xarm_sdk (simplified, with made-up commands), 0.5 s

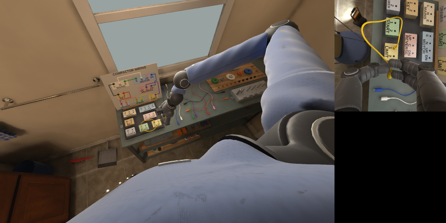R 521 -130 972, 13 29 -95, 99 0 14, 0, tips 0 -13 159, 15 4 158, -15 13 160. Base. Head -19 58. Camera 122 -30 1733, 49 -17 -85, -33 -94 0
arm.set_servo_cartesian([521.2, -129.6, 972.2, 171.8, -16.7, 92.2])
arm.set_gripper_position(0)
arm.move_thumb(0.0, -12.7, 159.0)
arm.move_index(15.2, 4.1, 158.4)
arm.move_middle(-15.2, 12.7, 160.0)
base.move(0.0, 0.0, 0.0)
head.move(-19.2, 58.2)

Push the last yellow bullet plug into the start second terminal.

arm.set_servo_cartesian([535.9, -50.1, 1025.5, 172.8, -52.3, 79.4])
arm.move_thumb(0.0, 8.4, 144.0)
arm.move_index(15.2, -9.3, 149.9)
arm.move_middle(-15.2, -6.3, 150.0)
base.move(0.1, 0.1, 0.0)
